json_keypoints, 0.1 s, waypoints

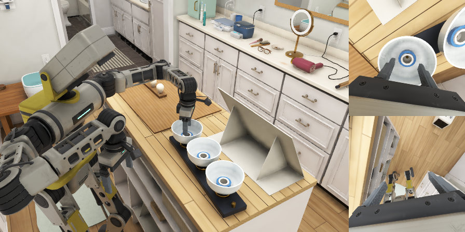R 360 -161 211, 0 0 -100, 0 -100 0, 110. L 412 285 120, 0 0 -100, 17 -99 0, 61. Base. Camera 789 -708 881, -34 76 -55, 92 40 0
{"right": {"points": [360.1, -161.1, 330.8, 360.3, -96.1, 210.8, 360.1, -226.1, 210.7]}, "left": {"points": [412.2, 285.2, 239.8, 419.0, 245.4, 119.9, 405.2, 324.9, 119.8]}, "base": [0.0, 0.0, 0.000]}

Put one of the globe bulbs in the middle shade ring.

{"right": {"points": [360.6, -160.2, 331.3, 360.8, -95.1, 211.3, 360.7, -225.1, 211.2]}, "left": {"points": [367.2, 332.5, 272.5, 382.3, 293.4, 152.6, 352.4, 371.6, 152.5]}}
